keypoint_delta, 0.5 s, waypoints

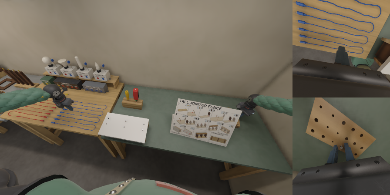R 808 819 538, 0 100 1, -33 -1 94, 21. L -577 680 505, 2 100 9, 98 0 -18, 0. Base. Camera 864, 0 74 68, 100 0 0

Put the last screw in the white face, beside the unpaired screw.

R501488500492499521506500481 L500500500501501501501501501 B500500500
